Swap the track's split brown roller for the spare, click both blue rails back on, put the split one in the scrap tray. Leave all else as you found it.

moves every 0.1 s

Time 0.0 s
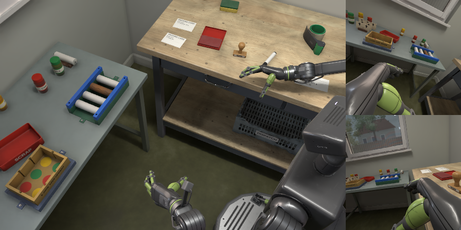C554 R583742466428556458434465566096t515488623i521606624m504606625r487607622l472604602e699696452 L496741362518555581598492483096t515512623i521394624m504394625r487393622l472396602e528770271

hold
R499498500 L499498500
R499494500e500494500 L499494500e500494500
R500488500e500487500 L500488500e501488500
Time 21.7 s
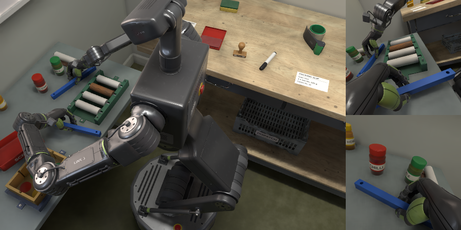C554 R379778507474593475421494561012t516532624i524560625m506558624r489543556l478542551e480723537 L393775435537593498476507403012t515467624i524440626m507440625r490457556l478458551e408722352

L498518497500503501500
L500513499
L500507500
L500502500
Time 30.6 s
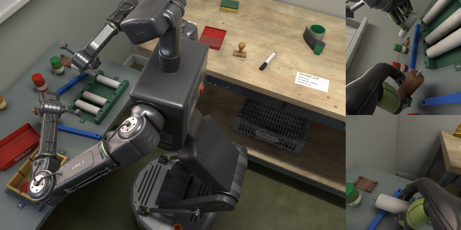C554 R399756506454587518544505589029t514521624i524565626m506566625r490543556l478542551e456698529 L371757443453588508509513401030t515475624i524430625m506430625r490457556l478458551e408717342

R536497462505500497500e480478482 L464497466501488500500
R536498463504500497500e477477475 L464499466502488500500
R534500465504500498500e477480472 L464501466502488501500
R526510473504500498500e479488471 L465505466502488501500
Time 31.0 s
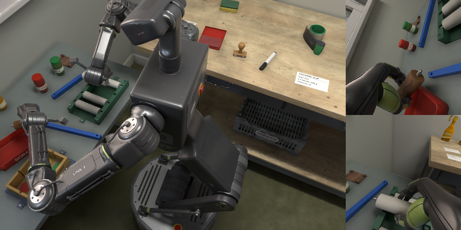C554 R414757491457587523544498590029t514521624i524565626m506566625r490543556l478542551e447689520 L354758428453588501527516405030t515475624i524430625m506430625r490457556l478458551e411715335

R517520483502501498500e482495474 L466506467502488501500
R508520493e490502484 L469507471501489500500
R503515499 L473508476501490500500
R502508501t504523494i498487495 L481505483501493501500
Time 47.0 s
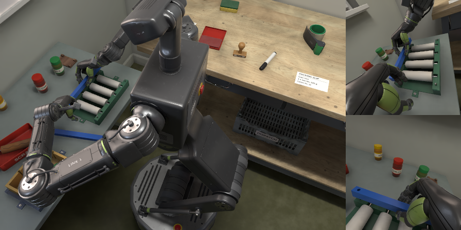C554 R396764492470589466412488546016t514527625i522559625m504557625r490540566l479539560e481694547 L398760442519597513515510402041t515481625i524425626m506425626r490460566l478461559e406707338

L482509481499517503500
L483510481499516504500
L484510483499515503500
L488507487499512502500
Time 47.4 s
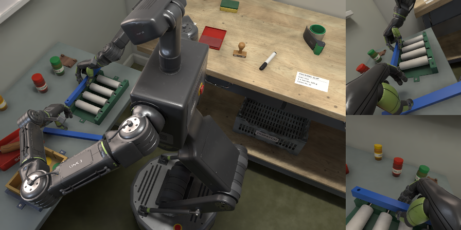C554 R396764491470589466412488546016t514527625i522559625m504557625r490540566l479539560e481694547 L390765434517598507491509401041t515481625i524425626m506425626r490460566l478461559e407710339

L493504492500508502500
L497502495
hold
hold
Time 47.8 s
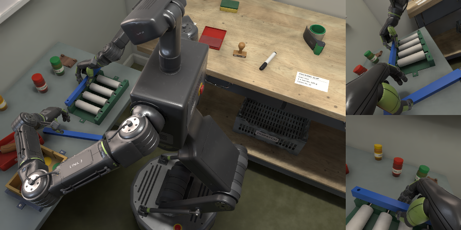C554 R396764491470589466412488546016t514527625i522559625m504557625r490540566l479539560e481694547 L387766431516598506484509402041t515481625i524425626m506425626r490460566l478461559e407710339

L501499500
L501500500
R501500499 L501503500
R501501499499500500500e503509500 L502508499499500500500
R501501499e504511500 L502517498
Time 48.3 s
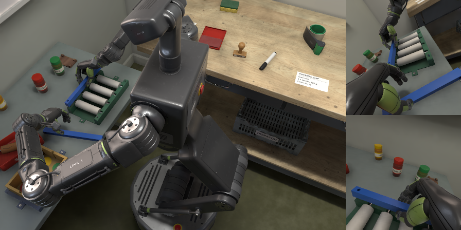C554 R396764491470589466412488546016t514527625i522559625m504557625r490540566l479539560e482696547 L387768431516599506484509402041t515481625i524425626m506425626r490460566l478461559e407711340

R502502500e504510500 L502523498499500501500
R501504499e504512500 L502523499
R500505499e505517499 L501519499
R501506499e507519499 L501515499
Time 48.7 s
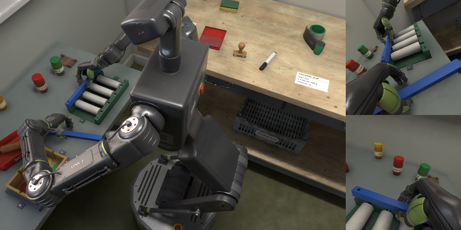C554 R396766491470589465412489546016t514527625i522559625m504557625r490540566l479539560e484702547 L388778431516599505483507402041t515481625i524425626m506425626r490460566l478461559e408715341

R501505500e507519498 L501509500
R501503500 L501504500
hold
hold
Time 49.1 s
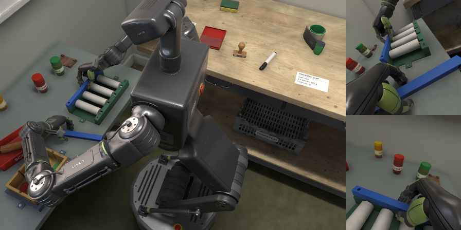C554 R396768491470589465412488546015t514528625i522559625m504557625r490540566l479539560e486706546 L388781431515599505484507402042t516481625i524425626m506425626r490460566l478461559e408716342

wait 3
R500500500 Lt499500500
hold
hold
Rt501503499i502497500m502501500
Lt498500500
Rt501504499i501502500 Lt498500500
Rt502519495i498495498m500493497r500500499l500500499 Lt498500499
Rt504533487i497488494m499486493r500500497l500500497
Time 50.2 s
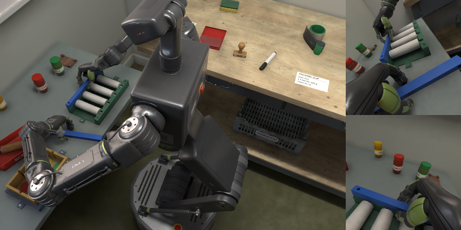C554 R396768491470589465412489546014t515529624i524558625m506558625r490540566l479539560e486707546 L388781431515599504484507402042t515481624i524425626m506425626r490460566l478461559e408716342

Rt505541481i497482492m499482490l501500497
R500499499r500500497e502505499 L501501499
R501503499500500501500t505539481r500500497l501501498e508516498
R502507499l501500498e512525496
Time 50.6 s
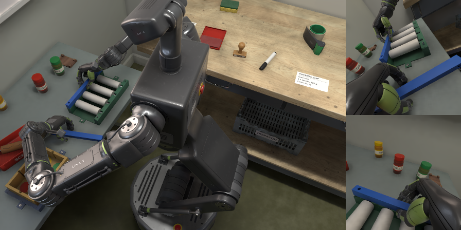C554 R396769491470589465412488546011t514531624i524557624m503557624r490540562l479540556e488709546 L388781431515599504484507402042t515481624i524425626m506425626r490460566l478461559e408716342

R503510499r500500497l500500498e514530494
R503513500i496482492l500500498e514531491 Lt499500501
R504516500i496483493r500501497l500500498e513530490
R504519500e512527490
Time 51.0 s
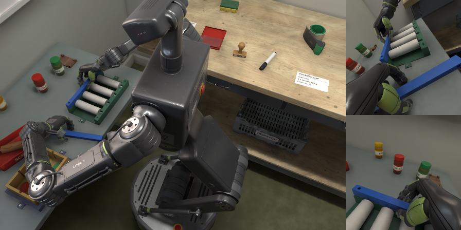C554 R397769491468588465412487546011t515532624i525558625m503557624r490540559l479540553e494720544 L388781431515599505484507402041t514481624i524425626m506425626r490460566l478461559e408717342

R504519500r500501498l500501498e507519492
hold
hold
R502513500i496482492r500501499l500501499 Lt501501501
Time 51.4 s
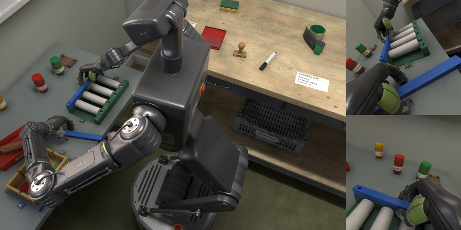C554 R397769491468588465412486546011t516532624i524559625m503558624r490541557l478541552e496724542 L388781431515599505484507402041t514480624i524425626m506425626r490460566l478461559e408717342

R501507500
R500501500 Lt501502501
R499496500t505538481r499502499 Lt501502500
R499496500
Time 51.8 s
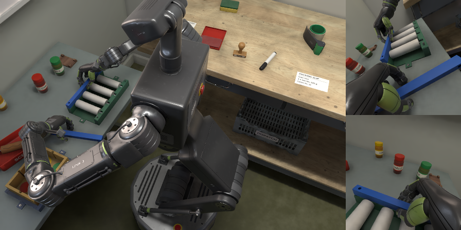C554 R397769491470589465412488546011t514532624i523558625m503558625r490542556l478542551e495723543 L387781431515599505484507402041t516481625i524425626m506425626r490460566l478461559e408716342

R500496500
Lt499501500
hold
R500497500t504530488i498487495m502485493 Lt499495500i500506500m500506500
R500498500t501511497i499495498m501495498 L502501499
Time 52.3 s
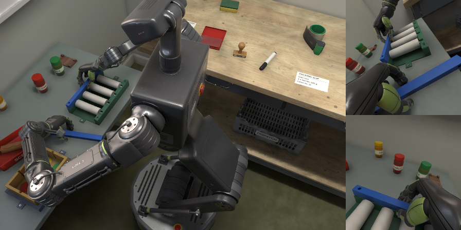C554 R397769491470589465412488546012t514531624i523558625m505558625r490543556l478542551e495723543 L387781431515599504484507402038t516480625i524428626m506428626r490460566l478461559e408716342

R500500500t500499500i500501500m499501500 L502500499t499494500i500507500m500506500
Rt500498500i500503500m498503500 L502500500t499494500i500507500m500506500
Rt500496499i500505500m499505500 Lt500494500i500507500m500506500
Rt501488499i500515500m500515500r500498504l501499504 Lt500494500i499507500m500506500
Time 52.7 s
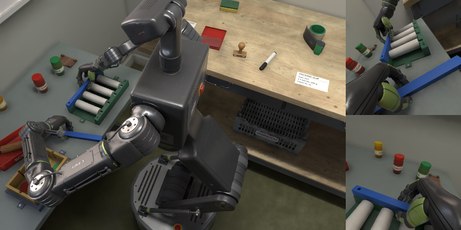C554 R396769491470589465412488546018t514528624i523561625m503561625r490543556l478542551e495723542 L388781431515599504484507402025t515475625i524435626m506435626r490460566l478461559e408716342

R501499499t501488499i500513500m502513500l500499503 Lt500494499i499507499m500506499
R501494499t501493500r500498507l501498506 Lt500499499i500502499m500506499
R501488499t500499501m502503500r500499504l500499503 Lt500493498i500505499m500502499
R499480501499502498500t500502501r500500504l500500503 Lt501482495i499509497m500506497r500500498l501499498
